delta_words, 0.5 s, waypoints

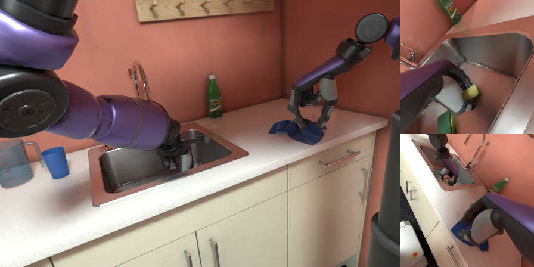R 368 322 850, 0 100 0, -80 0 60, 28, tips 26 55 218, 41 109 219, 11 109 219, -17 70 115, -37 69 104. L -122 538 885, 0 100 -1, 1 -1 -100, 46, tips 27 -44 217, 42 -116 220, 11 -116 219, -17 -75 98, -39 -73 89. Camera 1306, -4 35 94, 99 12 0

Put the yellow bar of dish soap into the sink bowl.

R near 2 open 1t500500500i500500500m500500500r500500500l501500500 L right 1 away 1 tipaway 0 close 15t500492499i499503499m500503499r500500499l501501501
